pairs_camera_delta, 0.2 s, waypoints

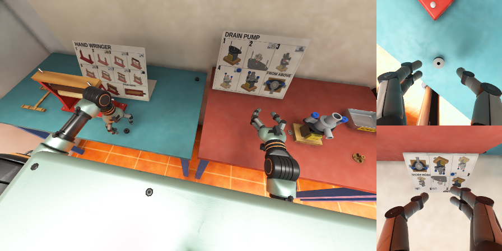R 319 -47 559, 17 -75 64, -98 -12 13, 42, tips 0 -30 146, 12 29 146, -12 29 147. L -346 6 722, 0 49 87, 83 -49 27, 67, tips 0 43 145, 12 -41 147, -12 -42 147. Base. Camera 692, 0 -49 -87

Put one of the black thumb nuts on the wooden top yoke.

R: position x=+0 y=+0 z=+0 grip=+1 thumb thumb_x=+0 thumb_y=+0 thumb_z=+0 index index_x=+0 index_y=+0 index_z=+0 middle middle_x=+0 middle_y=+1 middle_z=+0 | L: position x=-1 y=+6 z=+11 grip=-14 thumb thumb_x=+0 thumb_y=-7 thumb_z=+0 index index_x=+0 index_y=+5 index_z=+0 middle middle_x=+0 middle_y=+5 middle_z=+0 | base forward=+0 left=+0 turn_left=+0.0
